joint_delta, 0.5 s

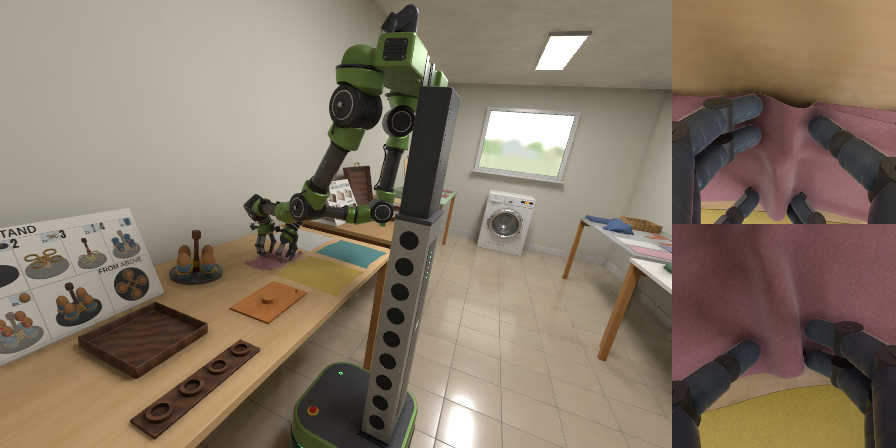R joints -29 -3 94 28 -66 115, 433 10 839, 14 -7 -99, -8 -99 6, 30, tips 0 -25 145, 12 22 147, -12 21 147. L joints -17 21 63 38 -81 105, 537 10 839, -14 5 -99, 0 -100 -5, 32, tips 0 26 145, 12 -23 146, -12 -23 146. Torso joints 728. Base. Camera -323 1123 1381, 41 -87 -26, -89 -45 11

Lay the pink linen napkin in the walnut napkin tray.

R491506494479497517485t500507500i500491500m500490500 L490504495477500513487t500494500i500508500m500508500 B500500500
